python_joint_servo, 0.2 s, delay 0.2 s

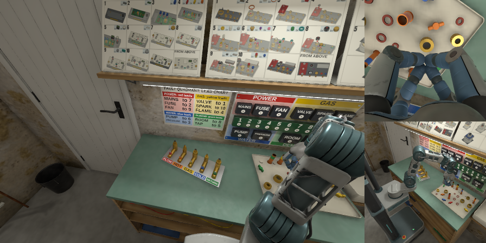R joints 27 10 15 102 0 63 -111, 503 -300 147, -1 0 -100, 29 96 0, 6, tips 0 -14 154, 11 0 154, 0 12 154, -11 0 154. Torso joints 550. Base. Camera 25 180 735, 78 15 -61, 19 -98 0
arm.servo_j([0.474, 0.173, 0.256, 1.785, 0.003, 1.108, -1.931])
arm.gripper.move(0.006)
arm.move_thumb(0.000, -0.014, 0.154)
arm.move_index(0.011, 0.000, 0.154)
arm.move_middle(0.000, 0.012, 0.154)
arm.move_ring(-0.011, 0.000, 0.154)
torso.move(0.550)
base.move(0.000, 0.000, 0.000)

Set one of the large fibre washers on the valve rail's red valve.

arm.servo_j([0.601, 0.164, 0.493, 1.545, 0.007, 1.100, -2.084])
arm.gripper.move(0.015)
arm.move_thumb(0.000, -0.017, 0.158)
arm.move_index(0.017, 0.000, 0.158)
arm.move_middle(0.000, 0.018, 0.158)
arm.move_ring(-0.017, 0.000, 0.158)
